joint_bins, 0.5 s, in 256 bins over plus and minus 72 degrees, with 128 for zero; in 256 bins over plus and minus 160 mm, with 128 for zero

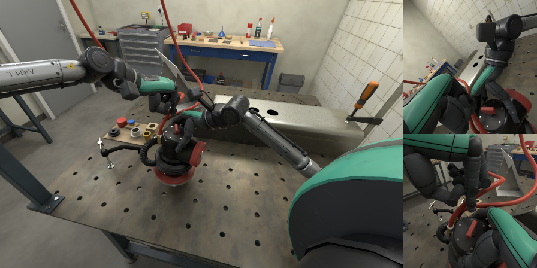R joints 7 45 -2 125 52 -66 57, 474 -195 207, 13 63 -77, 97 -24 -2, 77, tips 9 5 124, 21 95 125, 2 98 126, -14 96 121, -27 88 110. L joints 107 7 -105 73 -43 34 144, 489 -205 290, 4 -27 -96, -13 95 -27, 0, tips 21 -44 80, 17 -46 124, 7 -44 75, -10 -40 66, -22 -38 60. Torso joints 346. Base. Head -32 38. Camera 92 -47 564, 64 -42 -64, -53 -85 2

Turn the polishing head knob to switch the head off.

128 128 128 128 128 128 128 166 128 128 128 128 128 128 128 128 128 128 128 128 128 128 128 128 128 128 128 128 128 128 0 128 128 128 128 127 128 128 128 128 128 128 128 128 128 128 128 128 128 128 128 128
